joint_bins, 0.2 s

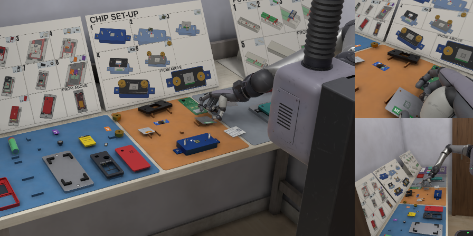R joints 98 57 51 115 15 15 -53, 485 -55 21, -2 65 -76, 100 5 2, 29, tips 13 11 91, 13 68 91, 5 37 62, -8 34 55. Torso joints 775. Base. Camera -739 948 872, 71 -52 -48, -57 -82 4

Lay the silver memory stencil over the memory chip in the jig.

107 130 144 123 114 123 134 92 128 128 128 128 128 128 128 128 128 128 128 128 128 128 128 128
